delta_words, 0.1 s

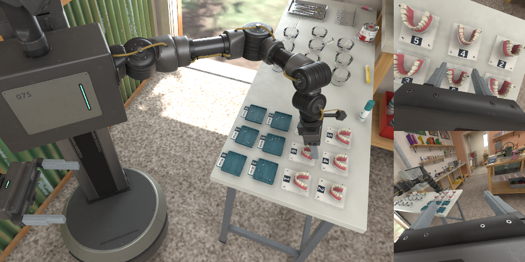R -271 552 312, 100 7 2, 2 5 -100, 110. L 406 813 624, 35 93 -13, -34 0 -94, 58. Camera 863, 0 76 65, 100 0 0

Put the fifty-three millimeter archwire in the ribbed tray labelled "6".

R right 0 L right 1 down 8
